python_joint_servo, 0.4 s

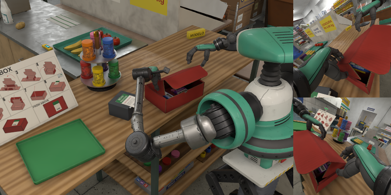R joints 55 53 -37 102 92 -56 -3, 551 -133 1045, 4 47 -88, 75 57 33, 46, tips 14 17 124, 21 78 126, 4 77 125, -12 73 122, -27 75 109. L joints 50 46 -34 106 77 -60 4, 544 106 1018, 6 -39 -92, -77 57 -29, 49, tips 14 -16 124, 22 -81 126, 4 -79 125, -13 -74 122, -27 -76 110. Torso joints 257. Base. Camera -465 850 1820, 68 -46 -58, -56 -83 -1
right.servo_j([0.963, 0.917, -0.643, 1.775, 1.605, -0.976, -0.045])
right.gripper.move(0.046)
right.move_thumb(0.014, 0.017, 0.124)
right.move_index(0.021, 0.078, 0.126)
right.move_middle(0.004, 0.077, 0.125)
right.move_ring(-0.012, 0.073, 0.122)
right.move_little(-0.027, 0.075, 0.109)
left.servo_j([0.875, 0.808, -0.588, 1.850, 1.342, -1.043, 0.071])
left.gripper.move(0.049)
left.move_thumb(0.014, -0.016, 0.124)
left.move_index(0.022, -0.081, 0.126)
left.move_middle(0.004, -0.079, 0.125)
left.move_ring(-0.013, -0.074, 0.122)
left.move_little(-0.027, -0.076, 0.110)
torso.move(0.257)
base.move(0.000, 0.000, 0.000)

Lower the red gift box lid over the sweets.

right.servo_j([1.120, 0.977, -0.696, 2.015, 1.304, -1.119, 0.435])
right.gripper.move(0.081)
right.move_thumb(0.015, -0.001, 0.125)
right.move_index(0.021, 0.094, 0.126)
right.move_middle(0.004, 0.095, 0.125)
right.move_ring(-0.013, 0.095, 0.122)
right.move_little(-0.027, 0.095, 0.107)
left.servo_j([0.924, 0.793, -0.615, 1.815, 1.329, -1.091, 0.032])
left.gripper.move(0.050)
left.move_thumb(0.014, -0.015, 0.124)
left.move_index(0.021, -0.081, 0.126)
left.move_middle(0.004, -0.080, 0.125)
left.move_ring(-0.013, -0.075, 0.121)
